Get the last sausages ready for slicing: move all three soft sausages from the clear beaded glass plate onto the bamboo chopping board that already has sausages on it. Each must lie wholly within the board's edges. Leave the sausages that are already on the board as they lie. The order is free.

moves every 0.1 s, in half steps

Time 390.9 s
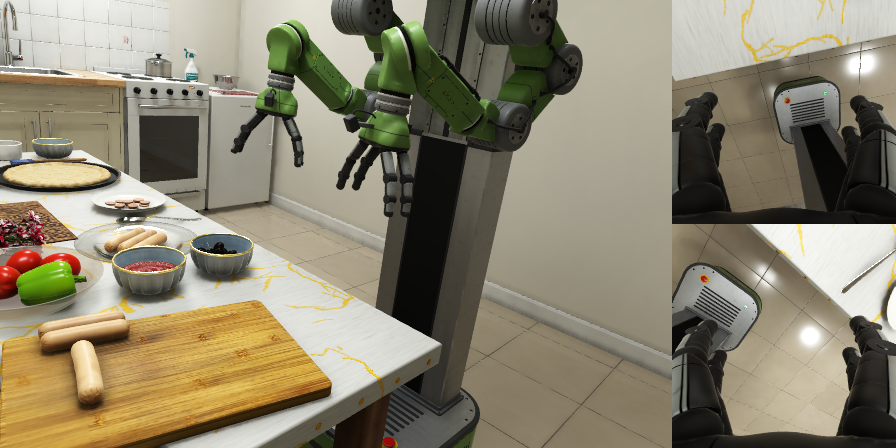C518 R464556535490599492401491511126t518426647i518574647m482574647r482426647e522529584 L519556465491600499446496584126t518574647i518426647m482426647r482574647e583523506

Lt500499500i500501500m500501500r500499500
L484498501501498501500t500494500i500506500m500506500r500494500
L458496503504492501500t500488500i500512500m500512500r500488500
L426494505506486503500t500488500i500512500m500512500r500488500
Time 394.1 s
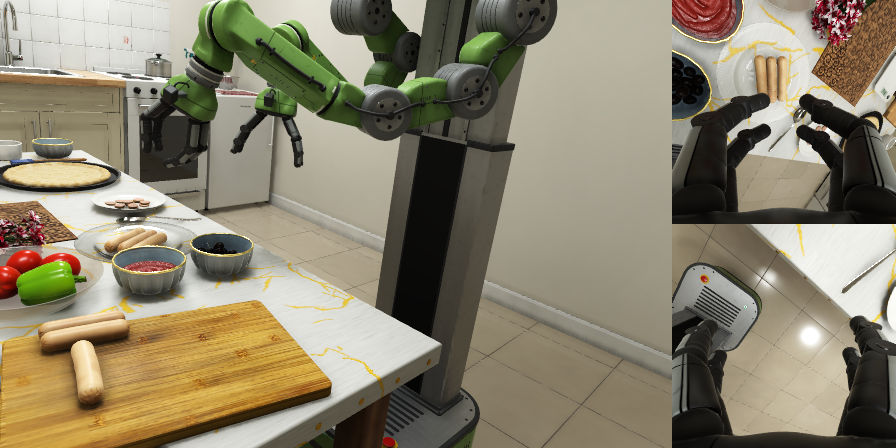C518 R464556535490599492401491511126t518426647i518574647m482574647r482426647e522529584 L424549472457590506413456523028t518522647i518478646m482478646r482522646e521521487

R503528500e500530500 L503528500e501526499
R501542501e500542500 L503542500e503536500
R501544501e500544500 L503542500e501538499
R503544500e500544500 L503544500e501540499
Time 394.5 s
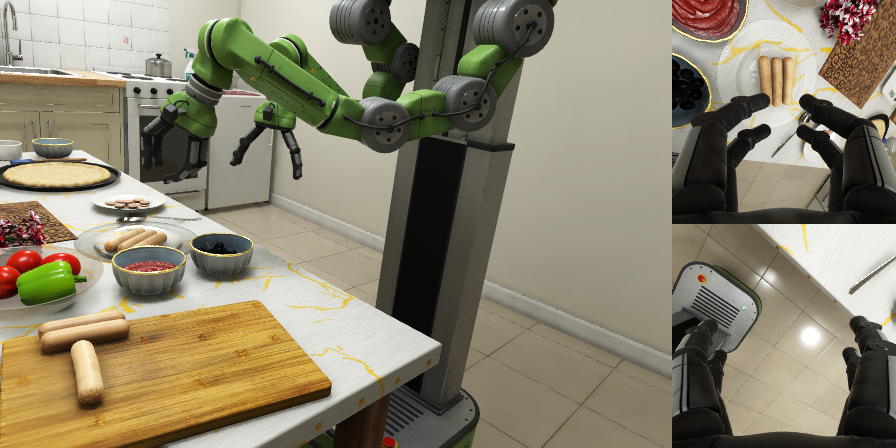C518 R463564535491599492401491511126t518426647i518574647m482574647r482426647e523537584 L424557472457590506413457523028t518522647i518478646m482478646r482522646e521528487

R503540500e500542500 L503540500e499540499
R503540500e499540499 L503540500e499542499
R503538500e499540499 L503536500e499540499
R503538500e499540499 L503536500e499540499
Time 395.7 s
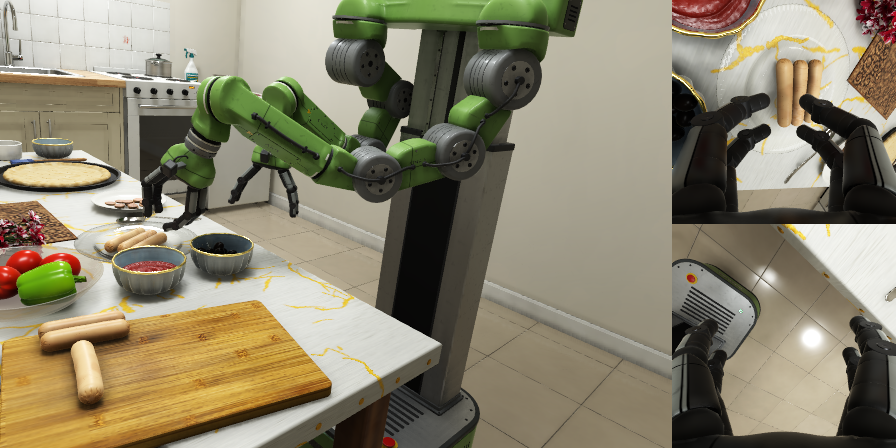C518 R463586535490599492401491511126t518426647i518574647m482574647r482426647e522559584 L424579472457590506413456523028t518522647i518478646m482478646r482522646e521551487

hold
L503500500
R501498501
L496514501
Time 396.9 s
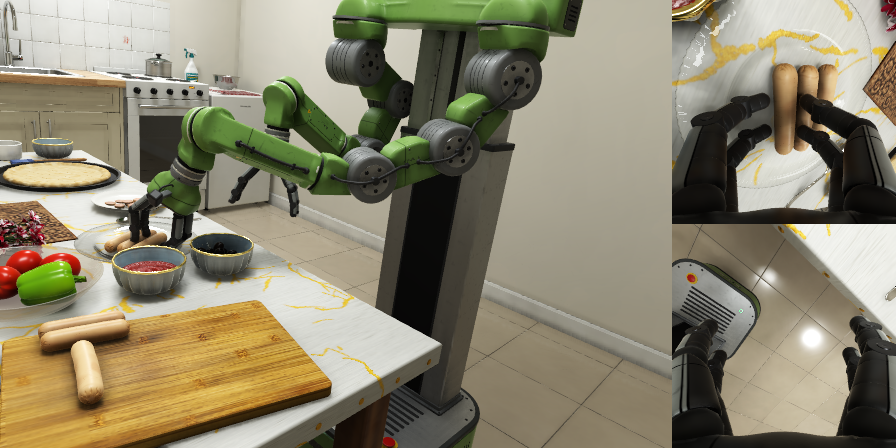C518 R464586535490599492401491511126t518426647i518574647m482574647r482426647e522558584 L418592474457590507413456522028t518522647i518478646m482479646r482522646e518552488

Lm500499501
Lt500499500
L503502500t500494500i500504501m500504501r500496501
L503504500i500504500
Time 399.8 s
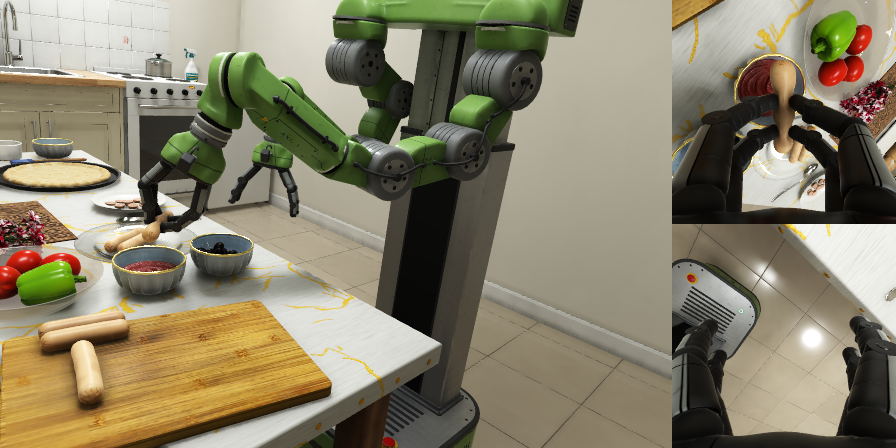C518 R464586535490599492401491511126t518426647i518574647m482574647r482426647e522559584 L436568436456590495410456497008t518512645i518488645m482489645r482513645e524546473

L551498398500470500500
L551498398500468500500
L551498398500470500500
L551498398500470500500
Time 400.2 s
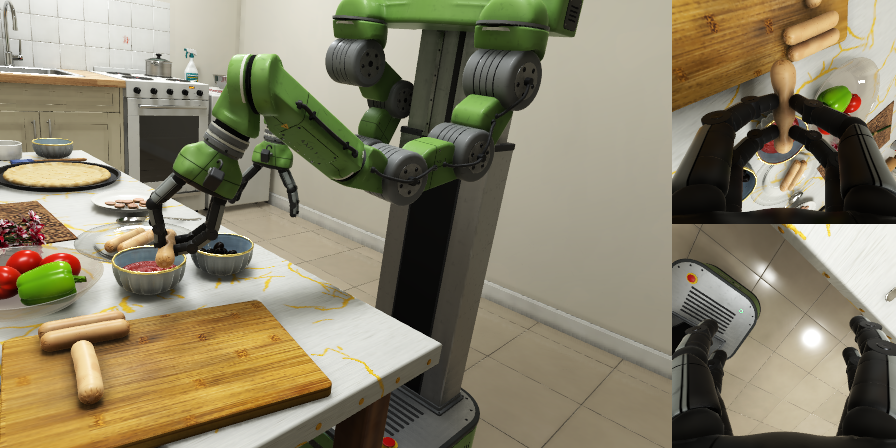C518 R464586535490599492401491511126t518426647i518574647m482574647r482426647e522559584 L445568417458590487413456480008t518512645i518488645m482489645r482513645e528545464

L550504400500472500500
L549516404500474500500
L541540417499476499500
L534562435497478500500
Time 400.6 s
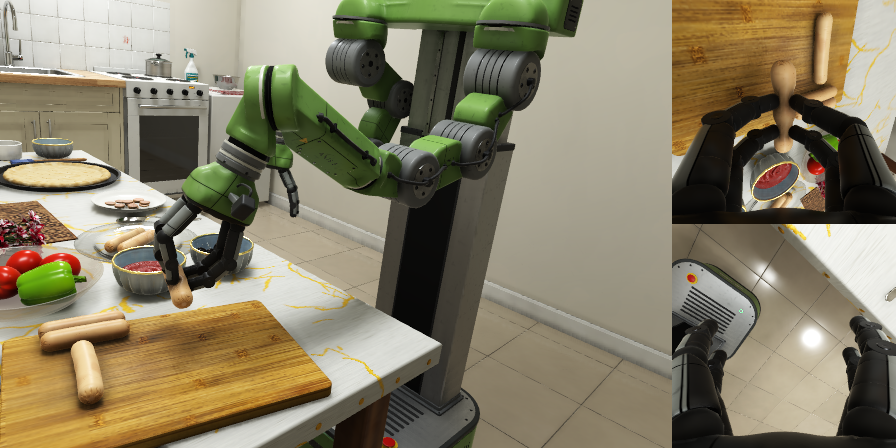C518 R464586535490599492401491511126t518426647i518574647m482574647r482426647e523559584 L455571395461590480418456462008t518512645i518488645m482489645r482513645e531544456

L521574462499484501500
L510572484499490501500
L501558499
L500542503
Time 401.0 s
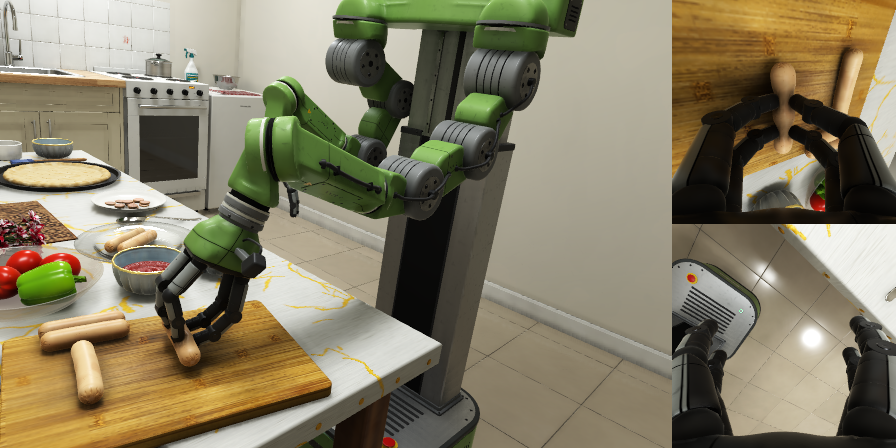C518 R464586535490599492401491511126t518426647i518574647m482574647r482426647e523559584 L458587387464590476422456454008t518512645i518488645m482489645r482513645e534549456

L500520503
hold
hold
hold
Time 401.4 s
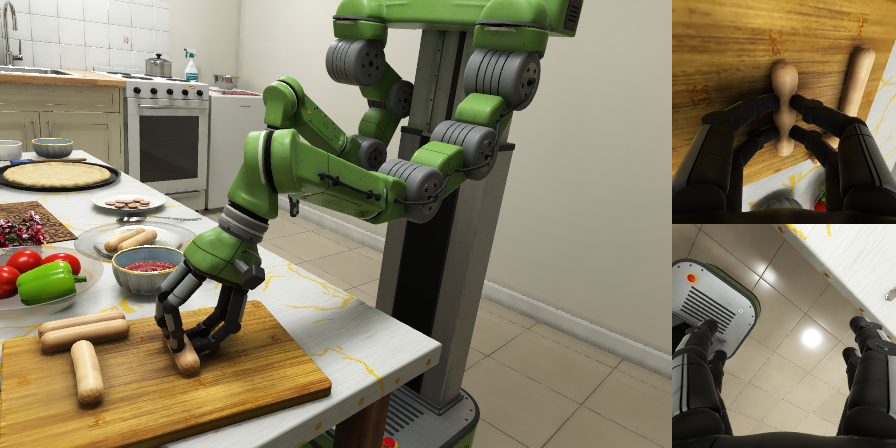C518 R464586535490599492401491511126t518426647i518574647m482574647r482426647e522558584 L458589388463590475423456455008t518512645i518488645m482489645r482513645e534550457

L501498501t500493498r500490497
Lt500498499i500504498m500504498r500495498
L501496501t500505501i500496501m500495501r500503501
L501490501t500509501i500490501m500490501r500508501
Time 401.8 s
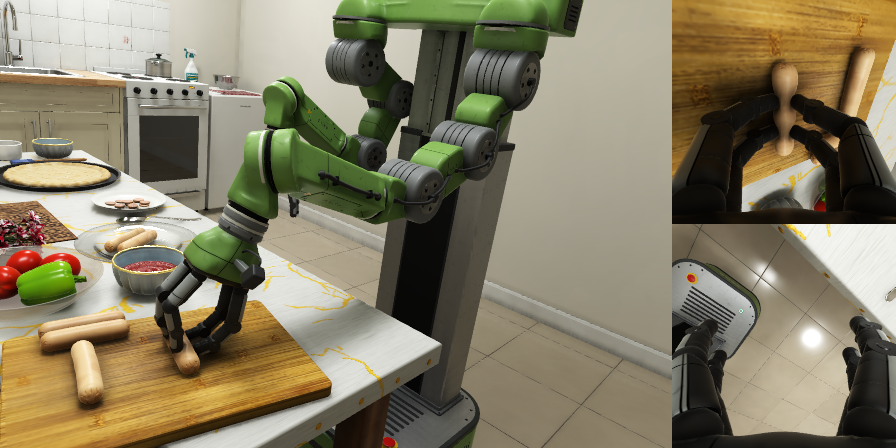C518 R464586535490599492401491511126t518426647i518574647m482574647r482426647e522559584 L458589388463590475422456455012t518514646i518487645m482487646r482514646e534550457

L506472506t500508500i500490501m500490501r500508501
L510450510t500507501i500492501m500492501r500507501
L510428524500506500500t500502500i500497500m500496500r500503500
L505416540500512500500m500499500r500501500
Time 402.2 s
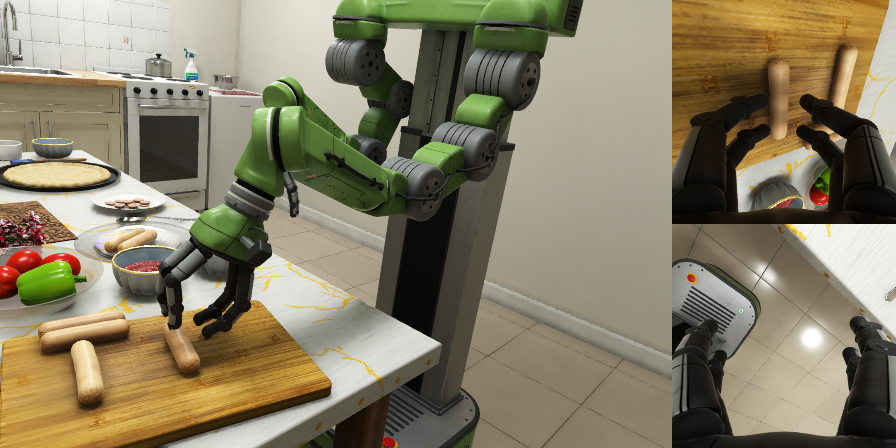C518 R464586535490599492401491511126t518426647i518574647m482574647r482426647e522558584 L460580390463590476422456456030t518523647i518477646m482477647r482522647e534549457

L488424562500516500500i500501500m500501500
L473446583500520497500
L460470596500524497500
L453486600501524499500
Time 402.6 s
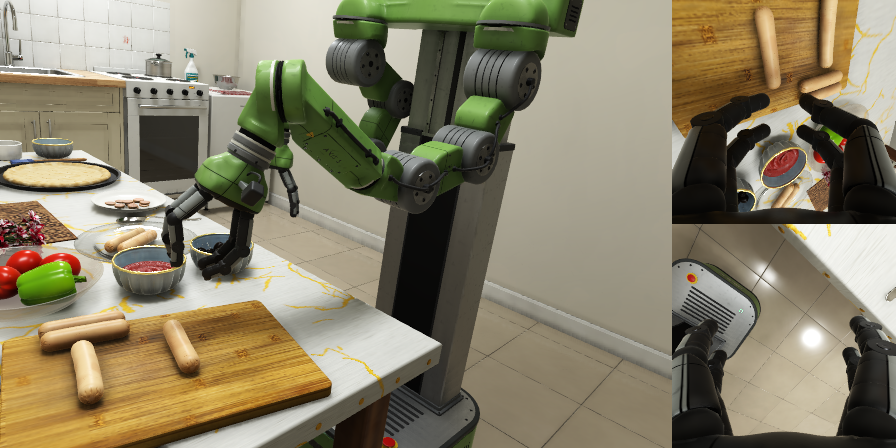C518 R464586535490599492401491511126t518426647i518574647m482574647r482426647e522558584 L455568406460590480416456467028t518522647i518478646m482478647r482522647e532547463

L451496602501526499500
L451498599500526500500
L451500599500528500500
L451500599500528500500
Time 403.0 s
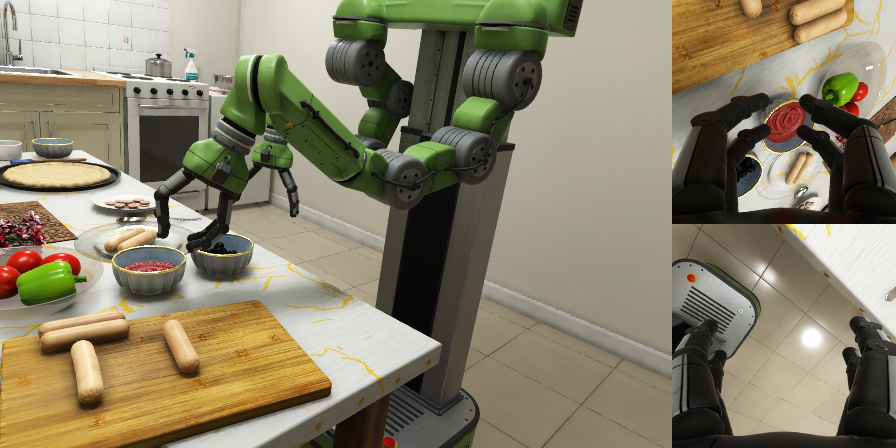C518 R464586535490599492401491511126t518426647i518574647m482574647r482426647e522558584 L444568427458590488412456484028t518522647i518478646m482478647r482522647e528548471

L453500600500528500500
L454498599500526500500
L453498597500526500500
L451498596499526501500
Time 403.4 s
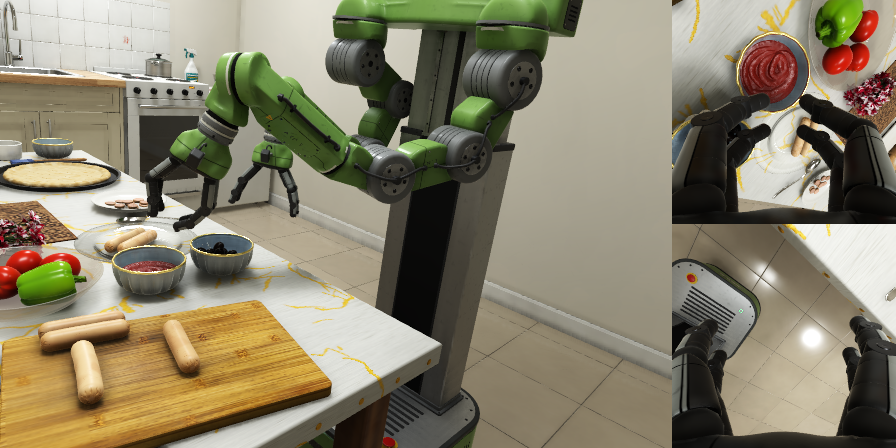C518 R464586535490599492401491511126t518426647i518574647m482574647r482426647e522558584 L434568448457590496410457501028t518522647i518478646m482478647r482522647e524548478

L451502596499526501500
L453506597500524500500
L453516589500520500500
L457532576501518501500
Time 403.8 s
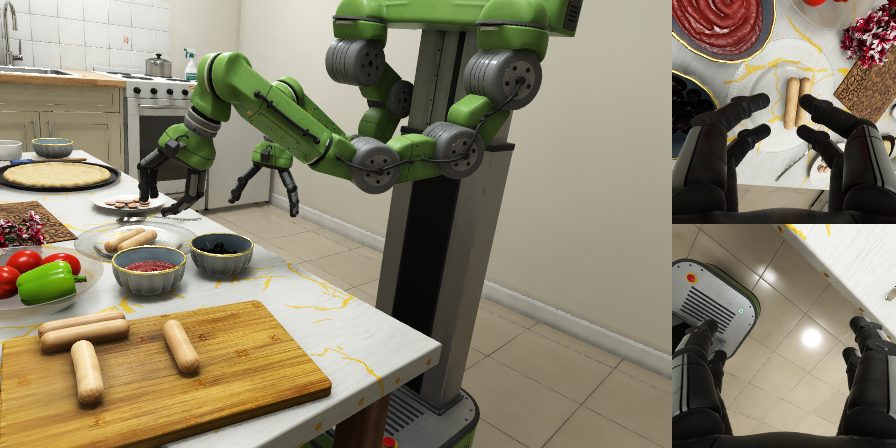C518 R464586535490599492401491511126t518426647i518574647m482574647r482426647e522558584 L424570468457590502411457517028t518522647i518478646m482478647r482522647e518546486

L469544548500514503500
L480548523500510503500
L491534506
L500512500501502501500
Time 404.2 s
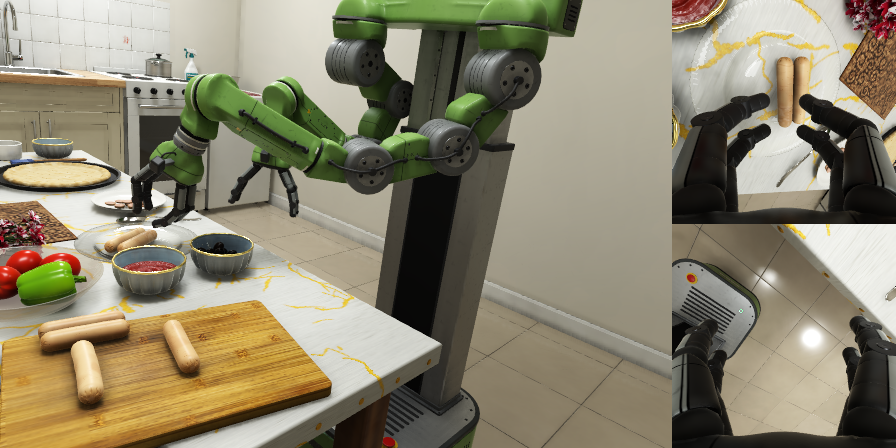C518 R463586535490599492401491511126t518426647i518574647m482574647r482426647e522559584 L418579475457590506413457524028t518522647i518478646m482478647r482522647e517548488

hold
hold
hold
hold
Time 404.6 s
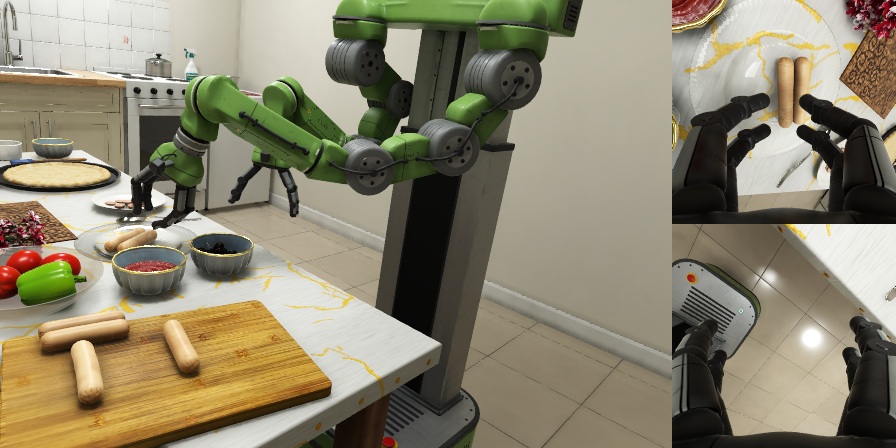C518 R464586535490599492401491511126t518426647i518574647m482574647r482426647e522559584 L418579475456590506413456524028t518522647i518478646m482478647r482522647e517548488

L490520501
L479542501500498500500
L475552503
L477546503
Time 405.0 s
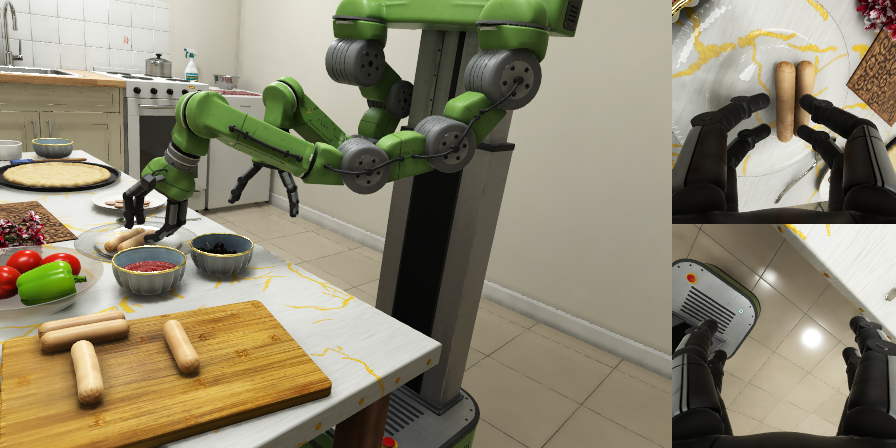C518 R463586535490599492401491511126t518426647i518574647m482574647r482426647e522559584 L414588475457590506413457523028t518522647i518478646m482478647r482522647e515548488

L484536504
L489524503
L496512501
hold
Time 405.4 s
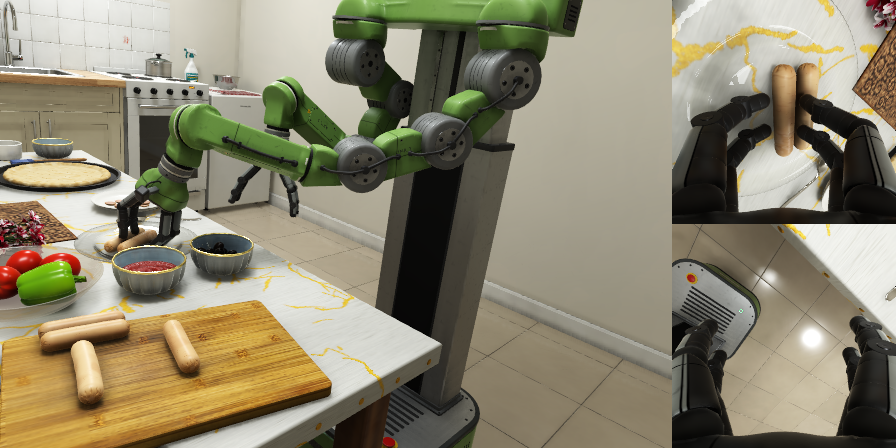C518 R464586535490599492401491511126t518426647i518574647m482574647r482426647e522558584 L412592476457590506413456523028t518522647i518478646m482479646r482522646e513547489

L503502500
hold
Lt500497500i500502500m500502500r500497500
L503502500t500495500i500505500m500504500r500495500
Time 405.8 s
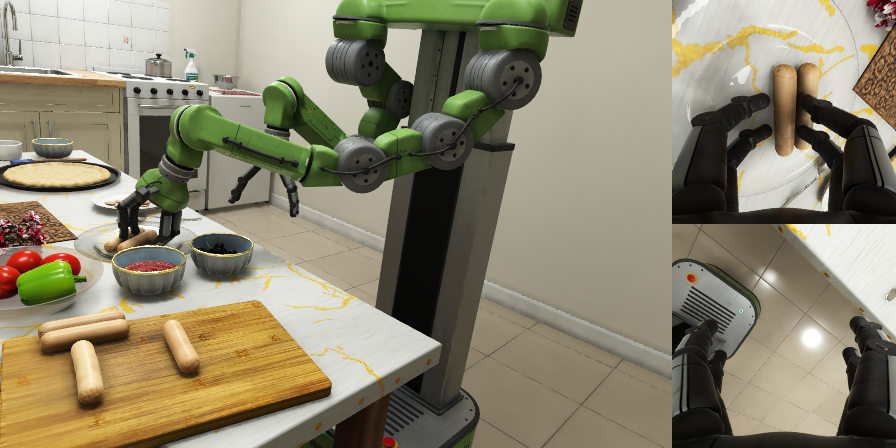C518 R464586535490599492401491511126t518426647i518574647m482574647r482426647e522559584 L412592476456590506413456523026t518521647i518479646m482480646r482521646e513547489

hold
L503502500t500495500i500505500m500504500r500495500
L503502500t500499500i500501500m500501500r500499500
Lt500495498i500506498m500506498r500493498
